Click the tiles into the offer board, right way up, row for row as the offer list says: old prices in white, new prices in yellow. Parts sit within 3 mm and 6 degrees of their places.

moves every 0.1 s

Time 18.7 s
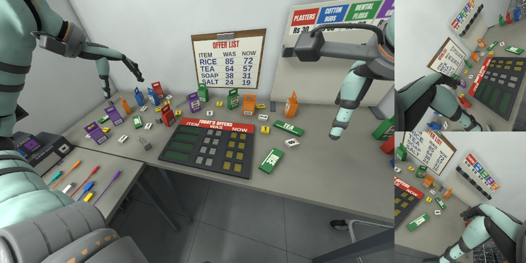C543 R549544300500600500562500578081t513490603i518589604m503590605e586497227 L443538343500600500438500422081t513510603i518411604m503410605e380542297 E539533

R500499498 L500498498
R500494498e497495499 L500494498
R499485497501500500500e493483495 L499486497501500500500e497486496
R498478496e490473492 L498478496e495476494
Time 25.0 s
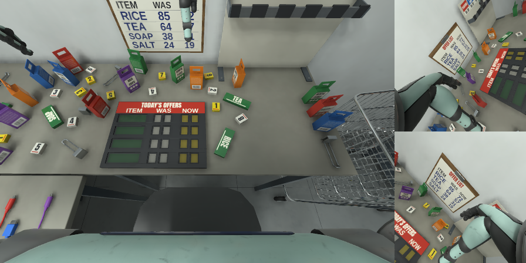C564 R492541330500600500499500600081t513490603i518589604m503590605e566489289 L404552312502600490464492407081t513510603i518411604m503410605e363535235 E500554

L522518512499511501500e503492515
L519517510500510501500e503491512
L515517508500510501500e503492511
L511516507500508501500e504488509
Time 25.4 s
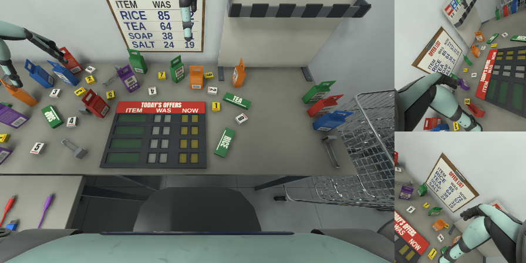C564 R492540330500600500499500600081t513490603i518589604m503590605e566489289 L411560318498599488449489415081t513510603i518411604m503410605e365530241 E500554

L506516506500506501500e504487506
L502515505501505501500e503489503
L499514503502504500500e503490500
L495513502502503500500e502491497
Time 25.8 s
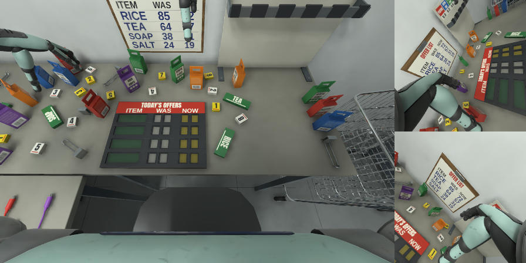C564 R492541330500600500499500600081t513490603i518589604m503590605e566489289 L412567321496599490443489419081t513510603i518411604m503410605e366524242 E500554

L492512501e502492497
L491511500502500500500
L490509499503500500500
L490509498503500499500
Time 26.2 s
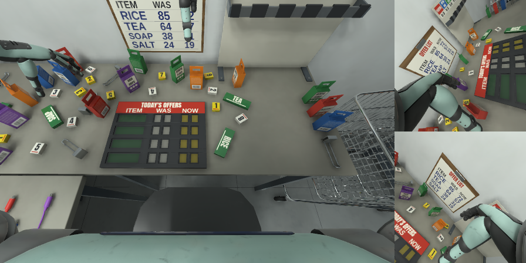C564 R492541330500600500499500600081t513490603i518589604m503590605e566489289 L408573321496600493441492419081t513510603i518411604m503410605e367521239 E500554

L490508497503499499500
L491507497503498499500e499500493
L492506497503499499500e498503494
L494505497502499499500e499502495
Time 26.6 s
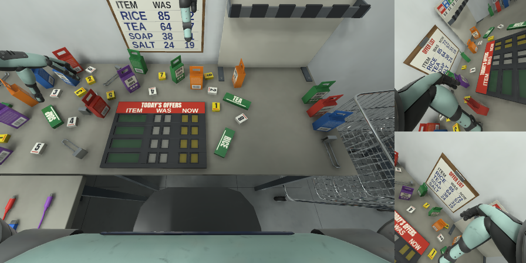C564 R492541330500600500499500600081t513490603i518589604m503590605e566489289 L404576321498600498443497418081t513510603i518411604m503410605e367520236 E500554

L495505497501499499500e499502496
L496503497501499499500
L498501498
L499501498
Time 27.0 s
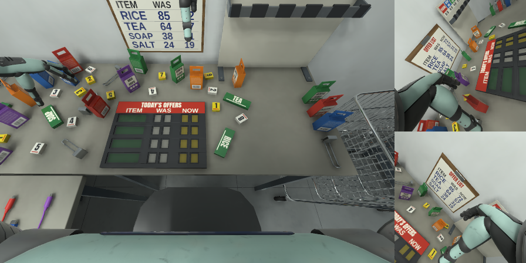C564 R492541330500600500499500600081t513490603i518589604m503590605e566489289 L402579320500600499444499417081t513510603i518411604m503410605e367520234 E500554

L500499499501500500500
L501498499
hold
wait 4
L502497498
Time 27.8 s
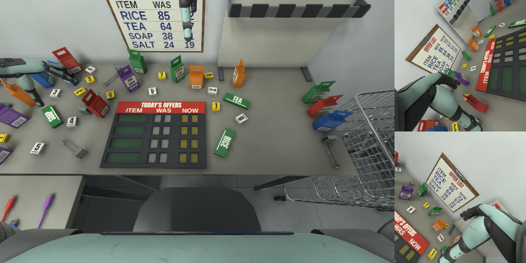C564 R492541330500600500499500600081t513490603i518589604m503590605e566489289 L402579320500600500444500417081t513510603i518411604m503410605e367520233 E500554

L502496498
hold
hold
hold
R501499498499500501500
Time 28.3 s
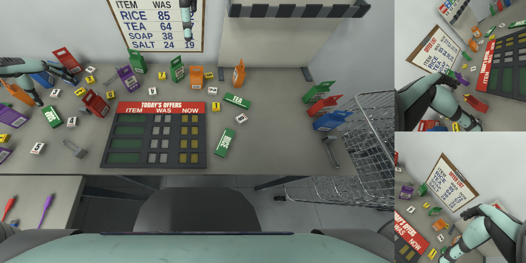C564 R492541330500600500499500600081t513490603i518589604m503590605e566489289 L402579320500600500444500417081t513510603i518411604m503410605e367520233 E500554

R502501497497501502500
R502503495495502505500e504503502
R502506493491504508500e508504502
R503507490488505511500e510505502
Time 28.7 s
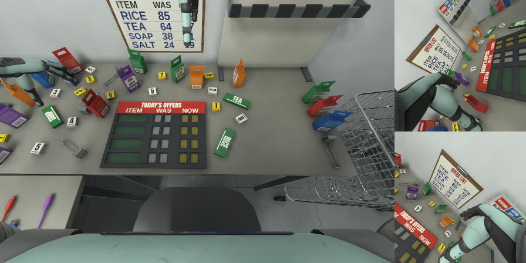C564 R492543328490599489503511599081t513490603i518589604m503590605e568490289 L402579320500600500444500417081t513510603i518411604m503410605e367520233 E500554

R502507487484507515500e515507502
R501506485481509518500e518510503
R501504484478512520500e521512503
R500500483474514523500e523513502
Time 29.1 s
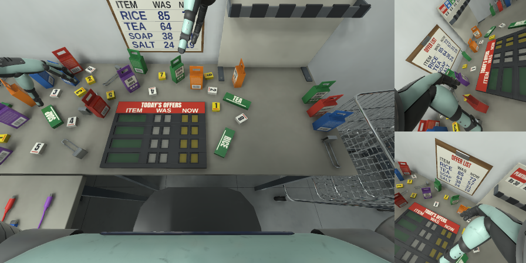C564 R491546322465588467510538592081t513490603i518589604m503590605e576494290 L402579320500600500444500417081t513510603i518411604m503410605e367520233 E500554

R499495483472517526500e526514500
R499489486469520528500e529516498
R500481490466523529500e529518497
R503475497463527530500e530519495
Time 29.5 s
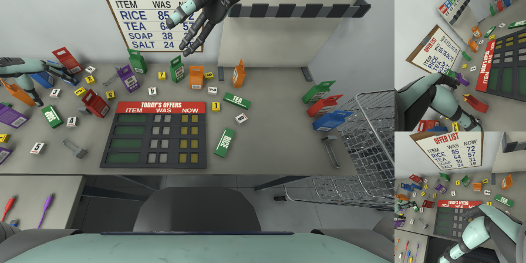C564 R489540315423544453509580560081t513490603i518589604m503590605e588500289 L402579320500600500444500417081t513510603i518411604m503410605e367520233 E500554

R508470506460530532500e532520492
R515466516457532532500e532520489
R524467527455534532500e531520486
R534471536453536532500e531521483
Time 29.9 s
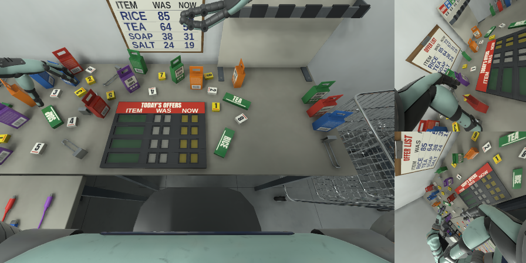C564 R496523326404473501473596494081t513490603i518589604m503590605e602509284 L402579320500600500444500417081t513510603i518411604m503410605e367520233 E500554

R545477543450537532500e529519480
R556487546449537532500e527517477
R565500546448537532500e527518474
R571513541448537532500e524516473
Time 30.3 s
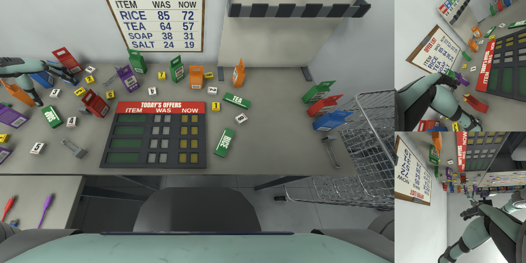C564 R523520350444467576421549463081t513490603i518589604m503590605e615516273 L401579320500600500444500417081t513510603i518411604m503410605e367520233 E500554

R576525533448536531500
R576535521449534531500
R573543509451533531500
R567548497452531530500
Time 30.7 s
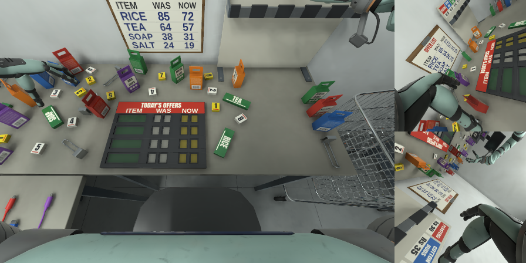C564 R557539359495525597401486499081t513490603i518589604m503590605e624522260 L401579320500600500444500417081t513510603i518411604m503410605e366520233 E500554

R559548486454529529500
R550546477457528527500
R542543470460526524500
R535540467464522518500 L500499499
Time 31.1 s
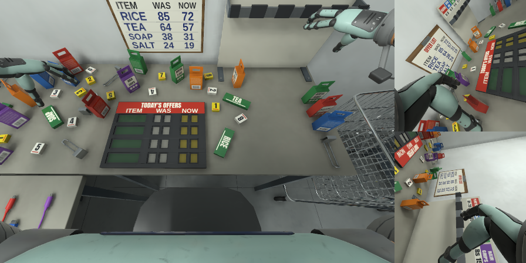C564 R579562347508579560422467554081t513490603i518589604m503590605e627522246 L401579320500600500444500417081t513510603i518411604m503410605e367520233 E500554

R530536466468518512500
R524530466471514508500
R518523467474510506500
R513517469478507505500
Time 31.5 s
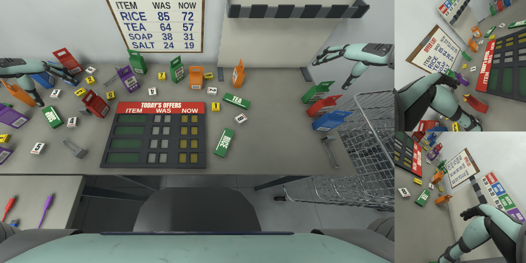C564 R589576331505598521439486578081t513490603i518589604m503590605e628522238 L401579320500600500444500417081t513510603i518411604m503410605e366520234 E500554

R509512473482505504500
R506507478486503503500
R503504484490502503500e498496498
R501502490494501502500
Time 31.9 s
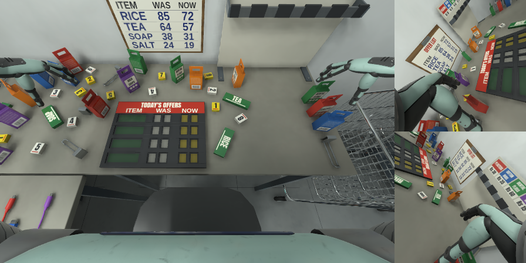C564 R591579322500600501443499582081t513490603i518589604m503590605e627521235 L401579320500600500444500417081t513510603i518411604m503410605e366520234 E500554

R500500495497500501500
R500498498499500500500
hold
hold
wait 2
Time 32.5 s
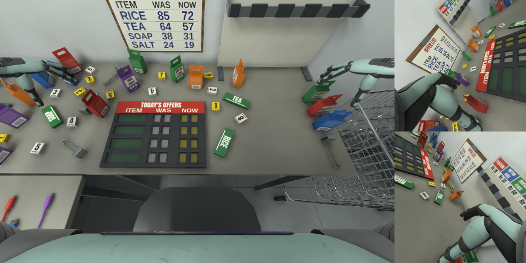C564 R591579321500600500443500582081t513490603i518589604m503590605e627520235 L401579320500600500444500417081t513510603i518411604m503410605e366520233 E500554

R500498499
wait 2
L500499499500499500500m500501500
L498499502500498500500t500494501i500506501m500506500
L496498508500495500500t500489501i500511501m500512500
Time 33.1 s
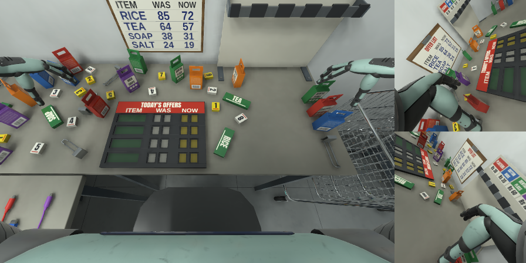C564 R591579321500600500443500582081t513490603i518589604m503590605e627520235 L401579321500600500445500417081t513509604i518413605m503412605e366520234 E500554

R500498499 L491499520500487500500t500488501i500512501m500512500
L486502533500479500500t500495500i500503500m500499500
L481509544500472500500t500484500i500509500m500504500
L478518550501468500500t500499500i500501500m500503500
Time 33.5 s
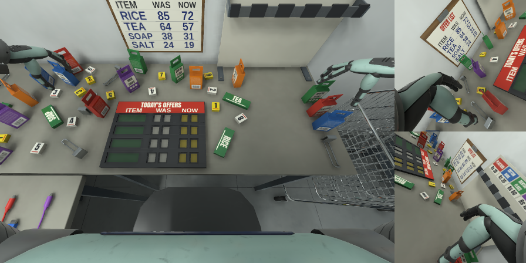C564 R591579321500600500443500582081t513490603i518589604m503590605e627520235 L394582338501600499478499402057t513493605i518426606m503421605e366524244 E500554

L477527553501466501500t500499500i500503500
L477533553501466501500t500494500i500504500m500502500e511520552
L477535552501466501500t501474496i500516499m500507499
L478535551501467502500t500497500i500501500m500502500
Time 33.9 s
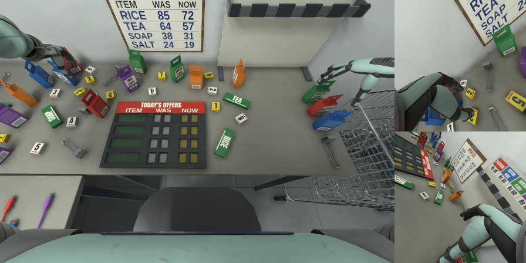C564 R591579321500600500443500582081t513490603i518589604m503590605e627520234 L383597361501600498529498404037t513480604i518435605m504427605e370532266 E500554

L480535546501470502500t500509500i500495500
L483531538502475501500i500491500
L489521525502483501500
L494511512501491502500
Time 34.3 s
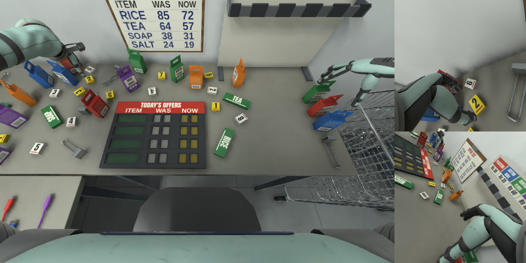C564 R591579321500600500443500582081t513490603i518589604m503590605e627520234 L377608375501600499556498417054t513493605i518427606m504426605e381543283 E500554

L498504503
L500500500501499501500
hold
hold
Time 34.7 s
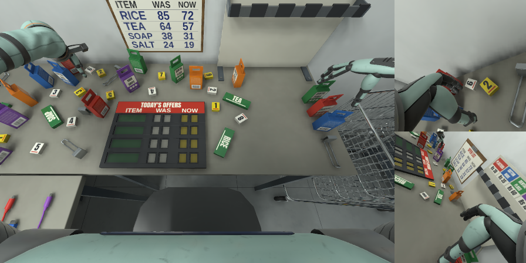C564 R591579321500600500443500582081t513490603i518589604m503590605e627520234 L377610376500600500559500419055t513494605i518426606m504426605e382545286 E500554

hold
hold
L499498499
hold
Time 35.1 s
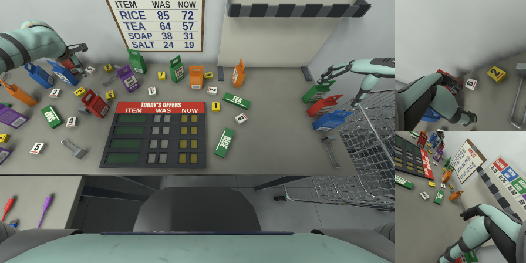C564 R591579321500600500443500582081t513490603i518589604m503590605e627520234 L377610376500600500559500419055t513494605i518426606m504426605e382545285 E500554

hold
hold
L500493495500502500500
L502486487500504500500
L505476472500510499500
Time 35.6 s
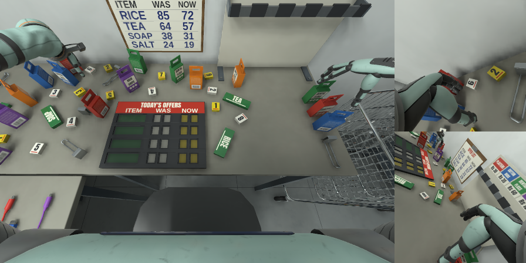C564 R591579321500600500443500582081t513490603i518589604m503590605e627520234 L377607374500600500556500417056t513494605i518426606m504426605e380543282 E500554

L508468456500516499500
L511465442500521500500
L513464434499524500500
L514465431499525499500
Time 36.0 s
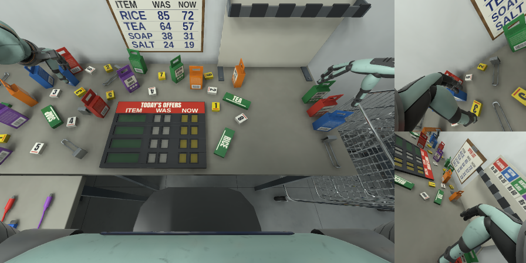C564 R591579321500600500443500582081t513490603i518589604m503590605e627520234 L382593351499600501530501404056t513494605i518426606m504426605e368530259 E500554

L514467431499525499500
L514474431499526499500
L514483432498526499500e505481437
L513491439498523499500e508488445
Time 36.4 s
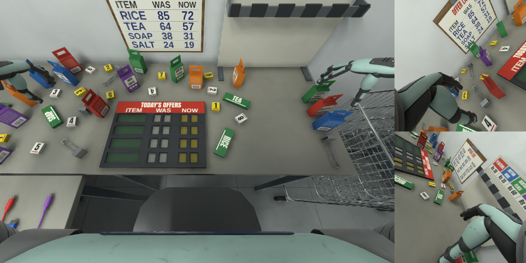C564 R591579321500600500443500582081t513490603i518589604m503590605e627520235 L388582321499600501491501400056t513495605i518426606m504426605e367519229 E500554

L511496449499519498500e509494455
L506498467499512499500
L503499483499506499500
L502500493499503499500
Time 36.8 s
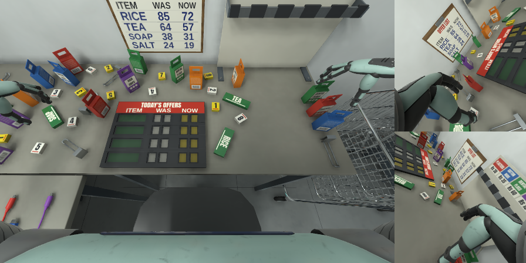C563 R591579321500600500443500582081t513490603i518589604m503590605e627520236 L391582306500600501472500404056t513495605i518426606m504426605e370518215 E500554

hold
hold
hold
hold
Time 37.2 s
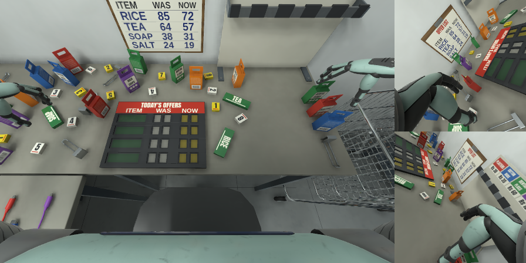C564 R591579321500600500443500582081t513490603i518589604m503590605e627520235 L391582305500600500471500404056t513495605i518426606m504426605e370518214 E500554

hold
B500501497
B498506487
B496512473
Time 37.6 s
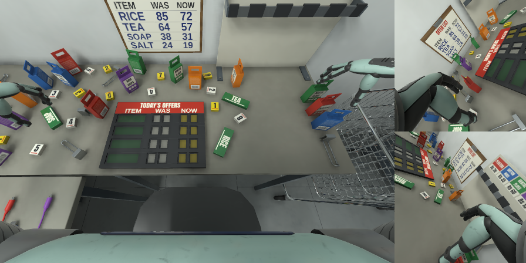C564 R591579321500600500443500582081t513490603i518589604m503590605e626520235 L391582305500600500471500404056t513495605i518426606m504426605e370518214 E500554

B495517459
B494521448
B493525439
B493528432
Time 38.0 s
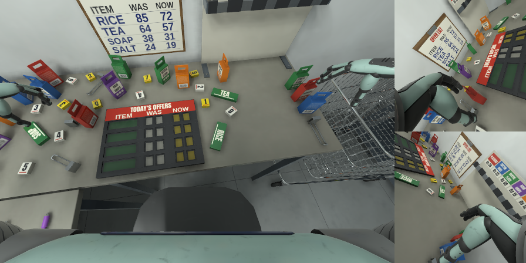C564 R591579321500600500443500582081t513490603i518589604m503590605e627520235 L391582305500600500471500404056t513495605i518426606m504426605e370518215 E500554

B493530429
B492530429
B492528433
B493525439
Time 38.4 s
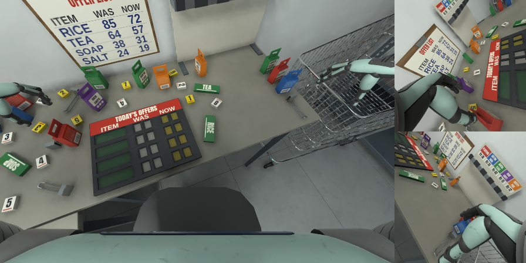C564 R591579321500600500443500582081t513490603i518589604m503590605e628520235 L391582306500600500471500404056t513495605i518426606m504426605e371518215 E500554

B494522447
B495518458
B497512471
B499506485
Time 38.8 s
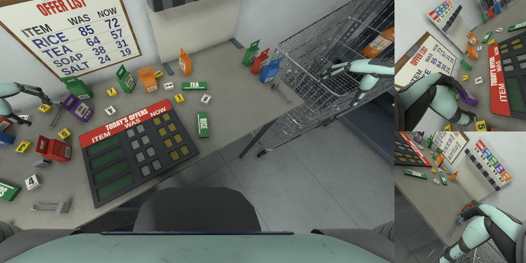C563 R591579321500600500443500582081t513490603i518589604m503590605e628520236 L392582306500600500471500404056t513495605i518426606m504426605e371518215 E500554

hold
hold
hold
hold
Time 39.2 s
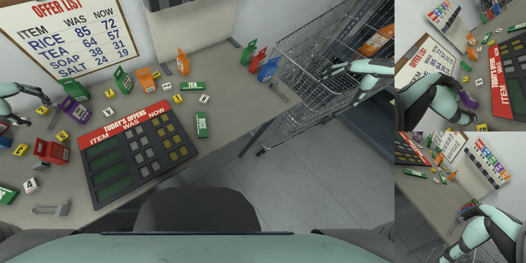C564 R591579321500600500443500582081t513490603i518589604m503590605e627520235 L391582305500600500471500404056t513495605i518426606m504426605e370518214 E500554

hold
hold
hold
hold
